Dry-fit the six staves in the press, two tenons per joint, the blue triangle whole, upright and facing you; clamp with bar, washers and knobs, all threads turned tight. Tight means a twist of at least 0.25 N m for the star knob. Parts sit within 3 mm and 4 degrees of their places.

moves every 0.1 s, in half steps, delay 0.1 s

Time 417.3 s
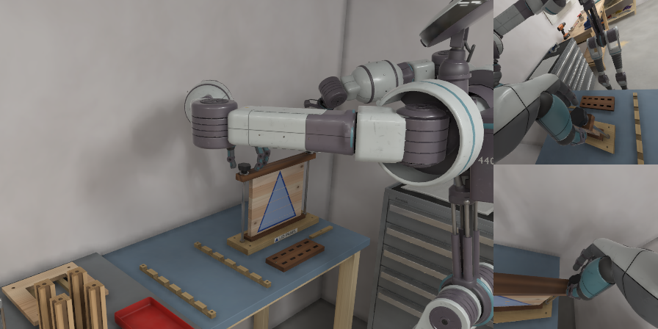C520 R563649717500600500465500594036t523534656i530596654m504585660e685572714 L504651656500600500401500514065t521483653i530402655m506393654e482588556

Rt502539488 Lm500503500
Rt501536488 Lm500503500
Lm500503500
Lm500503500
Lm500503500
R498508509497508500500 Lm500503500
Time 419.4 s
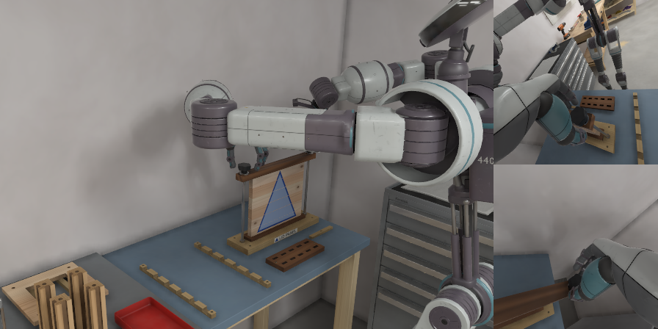C520 R563649718500600500493500600043t516529656i530597654m505588661e676573714 L504651657500600500401500514062t522483653i530401655m506401655e482588556

Rt501499498i500506500m500503498
Rt504496498i500509500m500502496
Rt505493497i500511500m500504495
Rt506491497i500511500m500505496
Rt503491499i500511500m500507497
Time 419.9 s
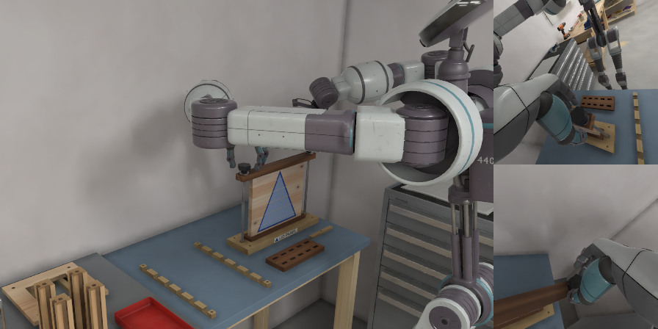C520 R563649718500600500494500600053t519525654i530607655m505592657e676573714 L504650657500600500401500514062t522483653i530401655m506401655e482588556

Rt500493500i500509500m500506498
Rt499497501i500504500
hold
Ri500498500
Ri500497500
hold
Ri500497500
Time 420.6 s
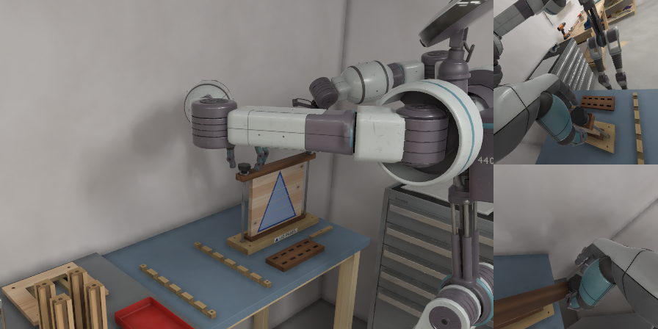C520 R563649718500600500494500600071t521516653i530616655m505600654e676573714 L504650657500600500401500514062t522483653i530401655m506401655e482588556

Ri500497500
Ri500497500
Ri500497500
hold
Ri500497500
Ri500497500
Ri500497500
Ri500497500
Ri500497500
Ri500497500
Ri500497500
Ri500497500
Ri500497500
Ri500497500
hold
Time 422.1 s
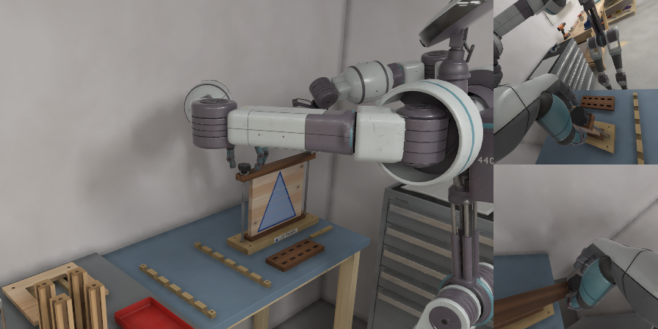C520 R563649718500600500494500600064t521516653i530602654m505600654e676573714 L504651657500600500401500514062t522483653i530401655m506401655e482588556

Ri500497500
R500498500 L500498500
R500496500i500498500 L500494500
R500482500e503486500 L500480500
R501466498e504478498 L501466498
R506448492e510476497 L508450493
R515442484e517476498 L515442484
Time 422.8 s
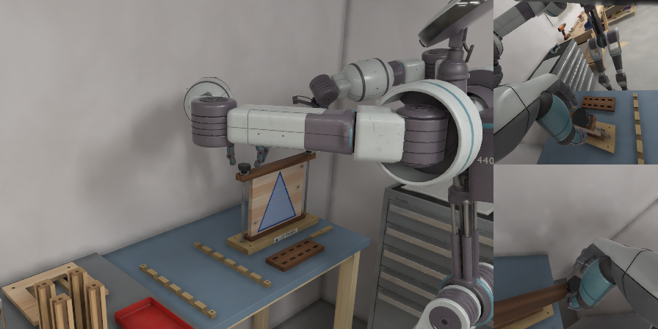C520 R563645718500600500494500600063t521517653i530600655m505600654e676571714 L503647657500600500401500514062t522483653i530401655m506401655e482586556

R531450468e528480496 L532450467
R549460452e539486494 L548462449
R558468439e545490494 L558468439
R564478435e545494494 L561476436
R551484448e536494495 L551482448
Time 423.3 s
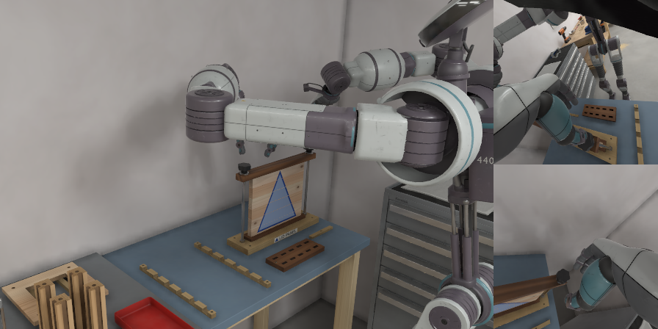C520 R572633709500600500494500600063t521517653i530599655m505600654e685566713 L513635647500600500401500514062t521483653i530401655m506401655e479580546

R535488466 L535488464
R516496482 L518496483
hold
hold
hold
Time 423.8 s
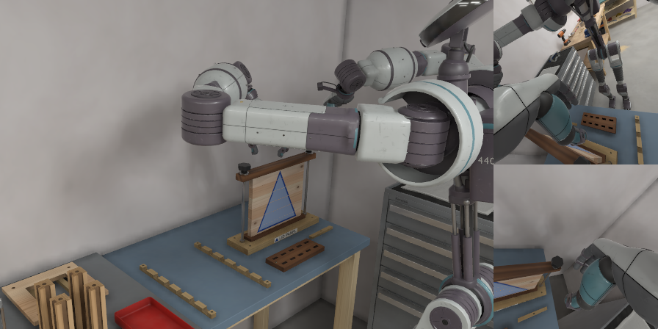C520 R580631700500600500494500600063t521517653i530599655m505600654e690566712 L521632639500600500401500514062t521483653i530401655m506401655e478580539

R501498498
hold
L501500498
R501498498 L501500498
L500498500
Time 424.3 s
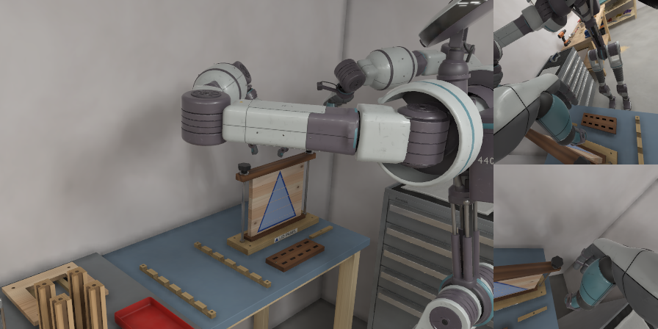C520 R580630700500600500494500600063t521517653i530599655m505600654e690565712 L521632639500600500401500514062t521483653i530401655m506401655e478580539

hold
hold
hold
hold
hold
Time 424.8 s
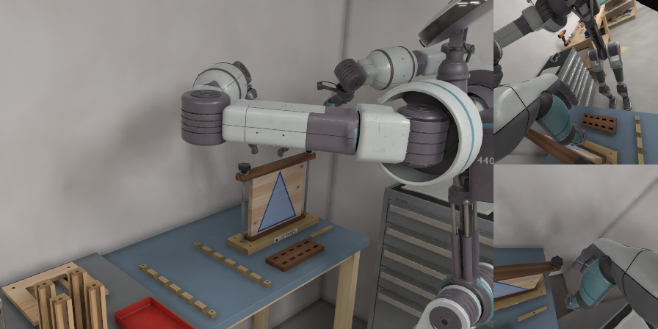C520 R580630700500600500494500600063t521517653i530599655m505600654e690565712 L521632639500600500401500514062t521483653i530401655m506401655e478580539

hold
hold
hold
hold
hold
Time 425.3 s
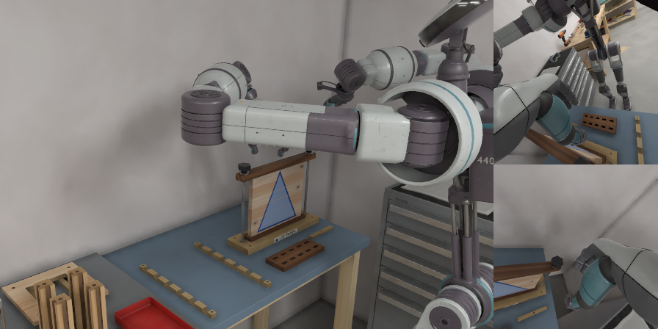C520 R580630700500600500494500600063t521517653i530599655m505600654e690565712 L521632639500600500401500514062t521483653i530401655m506401655e478580539

done
